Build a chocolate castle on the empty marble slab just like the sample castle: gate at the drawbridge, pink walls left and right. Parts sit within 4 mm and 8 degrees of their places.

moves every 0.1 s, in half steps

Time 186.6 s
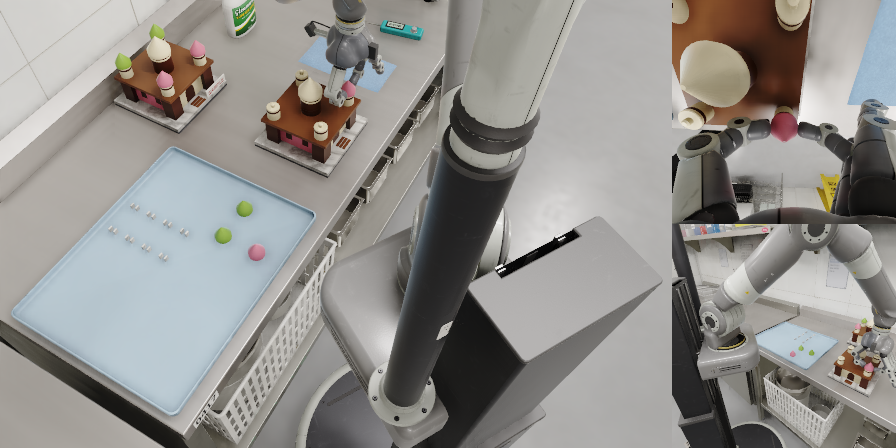C555 R509726498500600500548500588031t500472658i530607671m500526659r470606672e551598431

Rt500500501i500501500m500499500
Rt500498500m500501500
Rt500497500m500503500
Rt500496500i500501500m500503500
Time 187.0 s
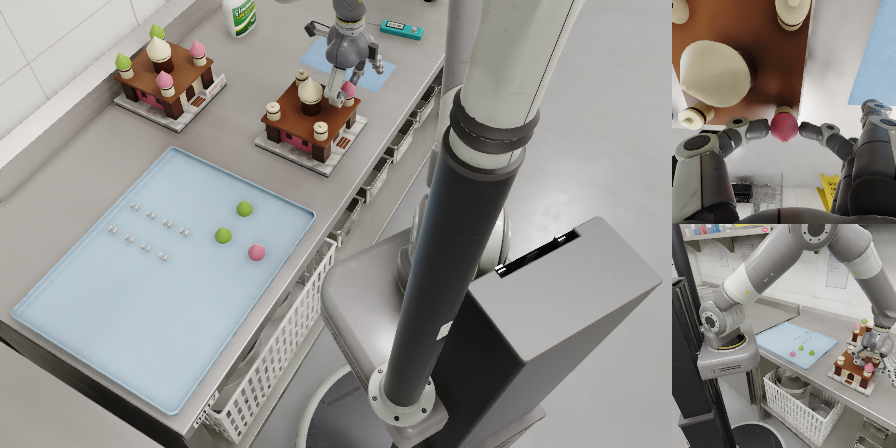C555 R510726498500600500548500588036t500470658i530607671m500529660r470606672e551598431

Ri500499501
Ri500505497r500506496
Ri500511492m500501500r500510493
R500492500t500497500m500503500r500513490
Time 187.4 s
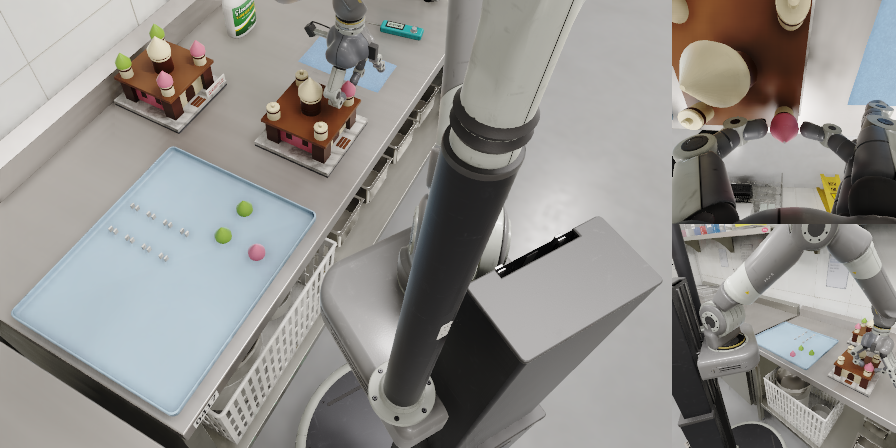C555 R509726498500600500548500588040t500468658i530614666m500531660r470612667e551598431

R500478500t500497500i500506495r500512490
R496454495t500497500i500505495r500509492
R490430487500496500500i500507494r500506495
R478422472500490500500i500507494
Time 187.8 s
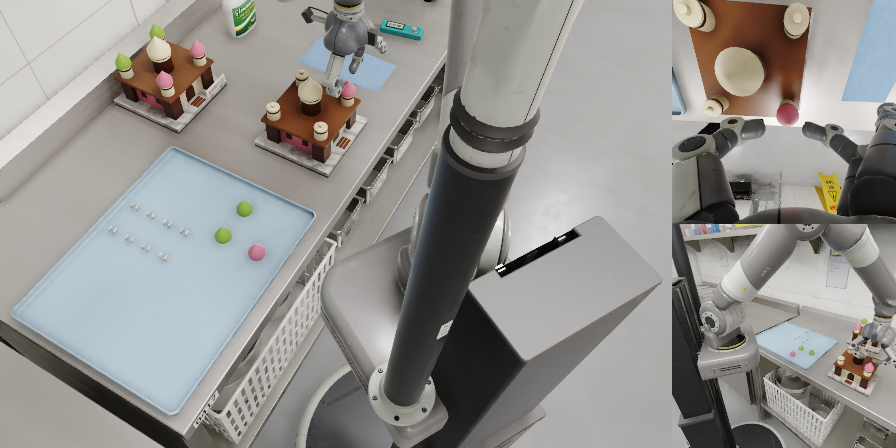C555 R508714496500600501546499589045t500465658i530622659m500533660r470624658e551593426

R464428452499484498500r500502499
R450442437499476498500i500502498e491462453
R439458426498472501500e491468459
R435474418497470500500e486472463
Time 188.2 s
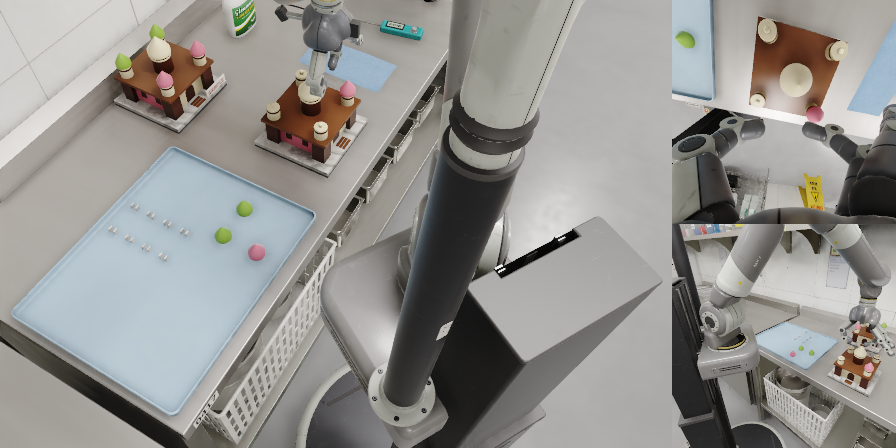C555 R496703482500600501529499596045t500465658i530625657m500533660r470623658e548584415

R433488415499470498500r500502498
R430498415499470498500
R430506415498468501500
R433514415498468501500
